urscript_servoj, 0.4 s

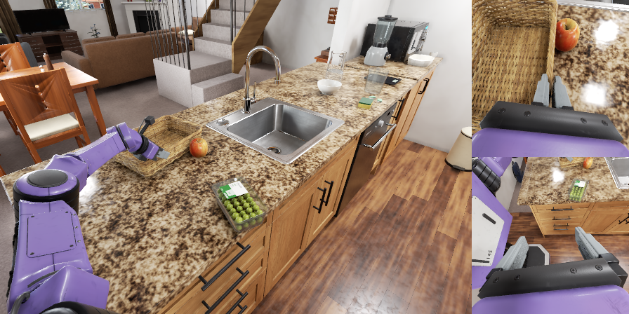R joints 127 61 82 120 129 71 -63, 367 -54 1245, -8 78 -63, 99 14 5, 94. L joints 112 84 49 47 123 45 -67, 502 804 984, 70 18 -69, 10 -98 -16, 12. Torso joints 776. Camera 114 61 1510, 60 57 -56, 69 -72 0
servoj([2.2252, 1.0686, 1.4376, 2.0975, 2.2586, 1.2476, -1.1056]) # right
rq_move(0) # right
servoj([1.9521, 1.4737, 0.8618, 0.8154, 2.1385, 0.7801, -1.1650]) # left
rq_move(222) # left
set_torso([0.776])

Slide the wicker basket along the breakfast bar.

servoj([2.2251, 1.0700, 1.4374, 2.0975, 2.2585, 1.2484, -1.1065]) # right
servoj([1.9004, 1.4518, 0.8936, 0.7740, 2.2913, 0.9635, -1.5286]) # left
rq_move(255) # left
